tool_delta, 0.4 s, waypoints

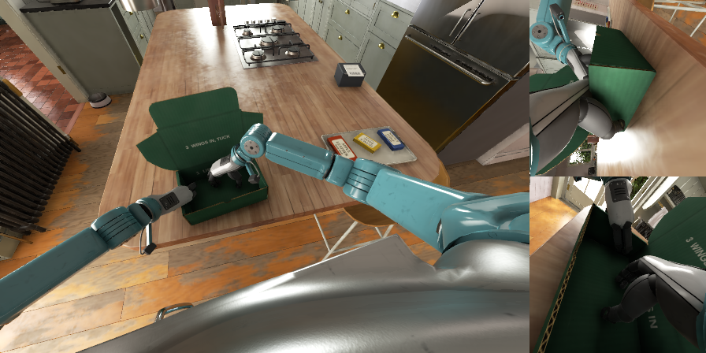R -125 537 347, 0 100 0, -100 1 8, 56, tips 15 13 124, 20 87 125, 4 81 124. L -256 533 308, -21 76 62, -85 17 -49, 4, tips 11 -39 121, 20 -56 123, 4 -60 124. Base. Head -18 55. Camera 1474, 0 82 58, 100 0 0

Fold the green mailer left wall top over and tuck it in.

R499495518503501499504t500497500i501498500m500503501 L498504502499500501503t500502500i500499500m500499500 B500500500
